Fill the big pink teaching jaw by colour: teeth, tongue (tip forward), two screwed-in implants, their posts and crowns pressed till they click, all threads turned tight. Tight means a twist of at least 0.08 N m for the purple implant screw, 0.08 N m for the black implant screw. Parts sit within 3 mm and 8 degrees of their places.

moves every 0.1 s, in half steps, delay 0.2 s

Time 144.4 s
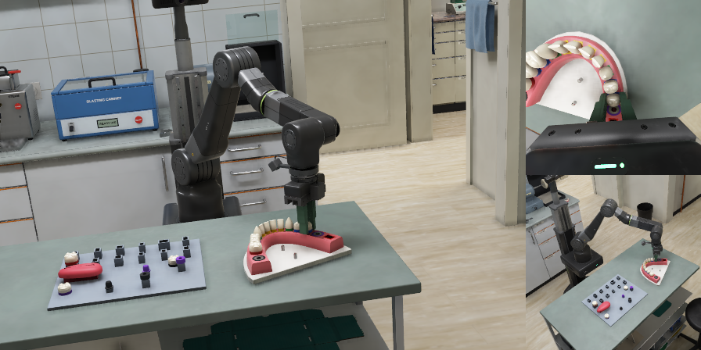C517 R510661640500600500558500582022e473571719

hold
hold
hold
hold
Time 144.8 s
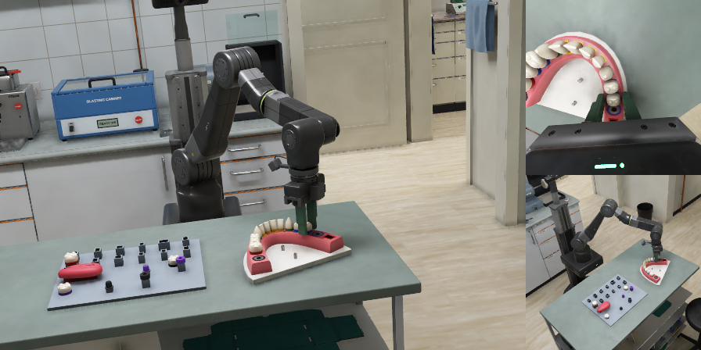C517 R510661640499600500558500582032e473571719

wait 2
R499482502
R498466501
R495452503500498500500
R489450501500494500513
R467464498501482498500
R442484497501466498500
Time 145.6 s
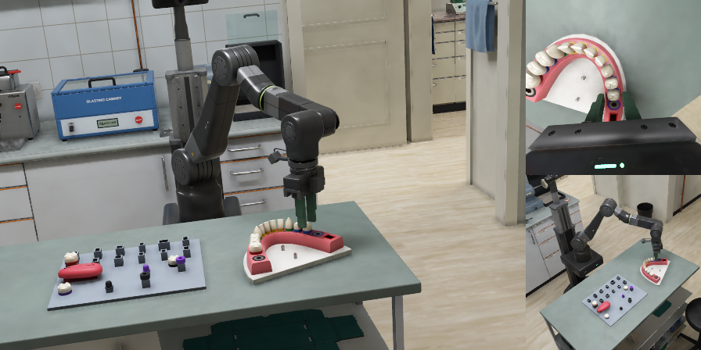C517 R510653640499600500557500582032e471569721

R425494494500450500500
R418496494500438500500
R416498495500434500500
R416496495500434500500
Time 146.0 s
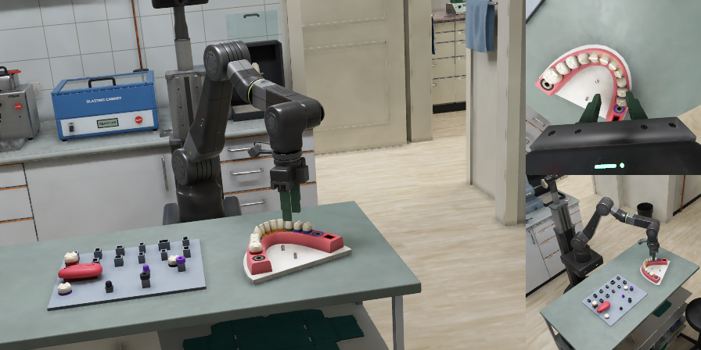C517 R497650639500600500530500596045e463565722

R416498495500432500500
R416498495500432500500
R416498495499434502500
R416498494499434502500
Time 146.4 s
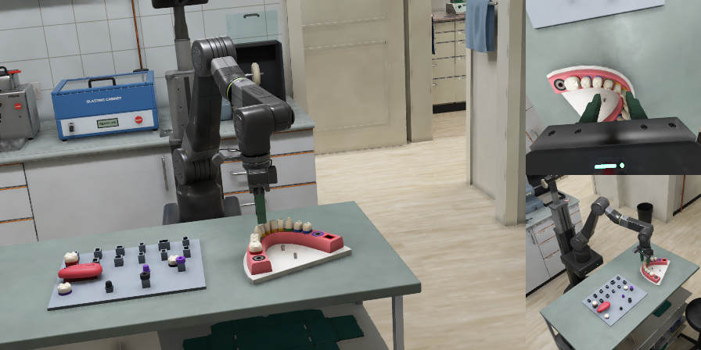C517 R479650637500600500479500598045e455562722

R416498495500432500500
R416498495500432500500
R416500494500432500500
R418500494500432500500
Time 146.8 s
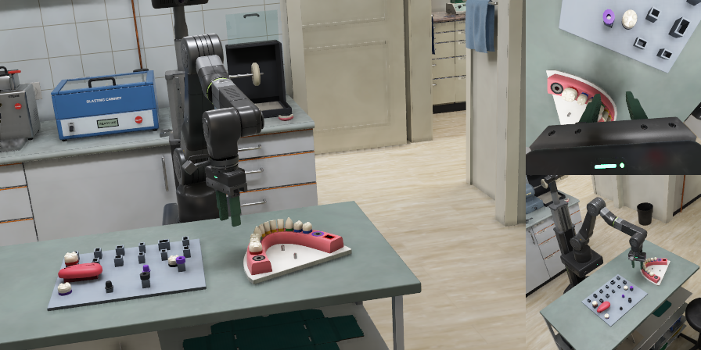C517 R460650636500600500434500575045e447560722

R418498494500434500500
R418496496500434500500
R416498495500432500500
R416498494498432501500
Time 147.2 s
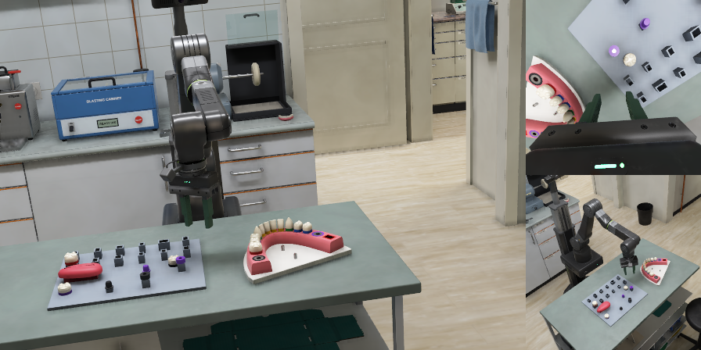C517 R442650634501600500406500533045e440560721

R418498494498434501500
R418498496500434500500
R418500496500432500500
R418500494499432502500
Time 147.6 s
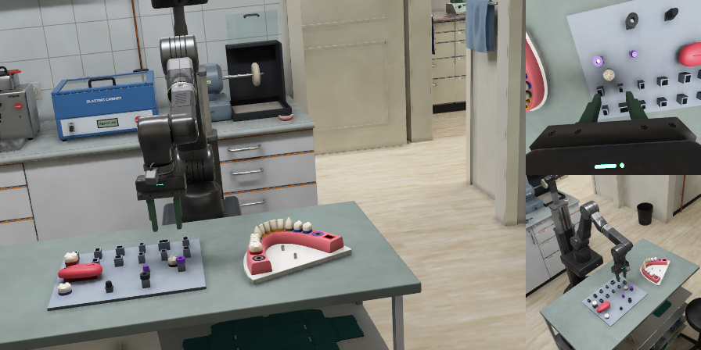C517 R424650632501600500402501483045e433561719

R418498494499432502500
R418498496500432500500
R418498496500434500500
R418500496499434502500
